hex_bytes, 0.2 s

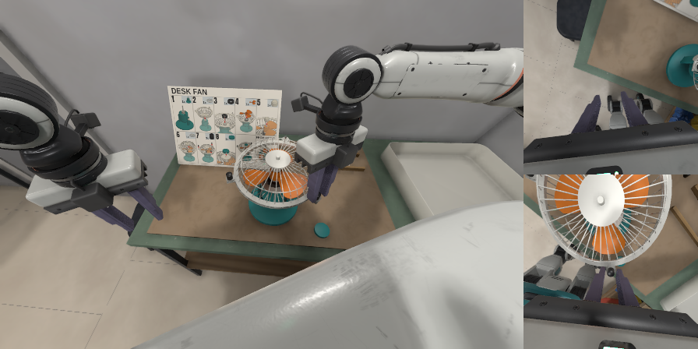R 136 359 230, 6 99 -11, 87 0 50, 26. L -259 360 164, 0 100 0, 91 0 42, 49. Base. Head -21 51. Camera 580, 0 78 63, 100 0 0

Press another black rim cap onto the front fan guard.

800800800800800800C928008008008008008009EC800800800800800
